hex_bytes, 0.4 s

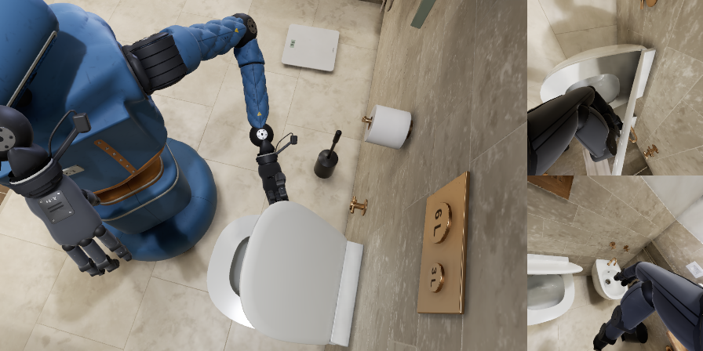R -275 578 130, 0 100 0, 50 0 -86, 96, tips 17 -13 122, 29 106 123, 6 107 125, -18 107 121. L 58 954 282, 24 -21 -95, -5 -98 20, 0, tips 23 -42 81, 23 -45 123, 6 -44 75, -13 -40 67. Camera 1168, -1 93 37, 100 1 0

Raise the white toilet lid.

7FE800800800800801000800800800800800800800800800800800800AE49E1A5D88EAE9892FFF8008008008017F2810800800800800800800
